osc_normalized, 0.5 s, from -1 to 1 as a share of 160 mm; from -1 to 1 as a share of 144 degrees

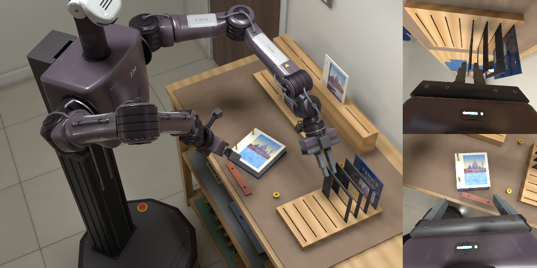R 384 102 153, 25 51 -83, 94 -31 9, 110. L 720 137 158, 54 -45 -71, 64 77 0, 16. Base. Camera 874 -925 1498, -32 59 -74, 90 42 -6

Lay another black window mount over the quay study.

[0.000, 0.000, 0.000, 0.000, 0.000, 0.000, -1.00, 0.001, 0.004, 0.000, -0.001, 0.000, 0.000, 0.99, 0.000, 0.000, 0.000]
